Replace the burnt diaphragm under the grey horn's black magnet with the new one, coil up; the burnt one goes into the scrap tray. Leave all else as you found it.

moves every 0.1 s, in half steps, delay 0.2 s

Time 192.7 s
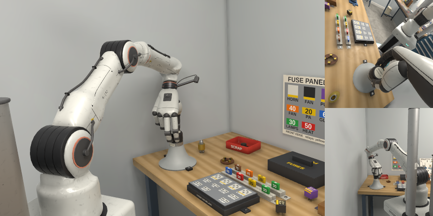C513 R508595563507599514467515407050t522530676i534602678m509602677r485561580l469560572e466508494

hold
hold
R501498497504500502500t501529493i498485497m500487496
R501498497504498502500t500508499i499495499m500496499
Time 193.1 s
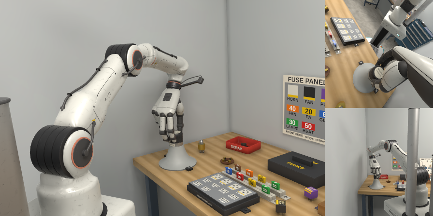C513 R508595563509599512448515416050t522530676i534602678m509602677r485561580l469560572e469509495

R502498499t500499500i500501500m500501500
R502498499500492500500t500499500i500501500m500501500
R503498498500468500500t500499500i500501500m500501500
R502498496502438499500t500498500i500502500m500502500
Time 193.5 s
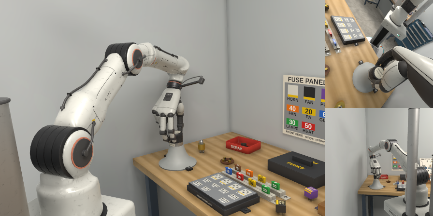C513 R508595563508599514449516415053t522529676i534604678m509603678r485561580l469560572e469509494

R502498496502414499500t500495500i500504500m500504500r500499502l500499502
R503498498502400499500t499497500m500504500r501496505l501497504
R503498498499396498500i500501500m500502500r500498505l501497508
R503498498501394497500r500498509l501499504
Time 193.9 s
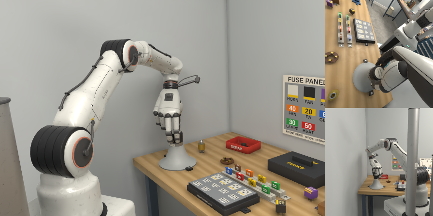C513 R508595563501599517487517402059t522526676i534607678m508606678r485561580l469559573e465505493

R502496499501396497500t500501500l500500502
R502496499501396497500t500501500r500499506l500500502
R502496499501394497500
R500496500502394499500r500500503l501500502
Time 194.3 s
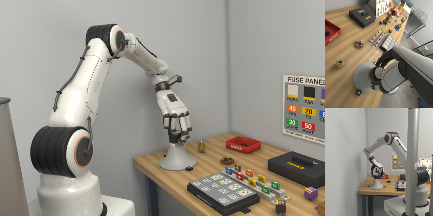C513 R508595563489599513560517422062t521524676i534608678m508608678r486557590l469557579e457493486

R500496500502394499500l501500502
R500498500502396499500l501500502
R498498501503406498500l500500502
R498496501504414500500l500499502
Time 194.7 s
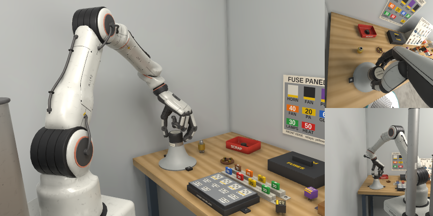C513 R508595563483599501598517489061t522525676i534608678m508608678r486557593l469557582e453482473

R500496500504424500500
R500496500504434500500l501499501
R499498498503442501500
R499496498503448501500
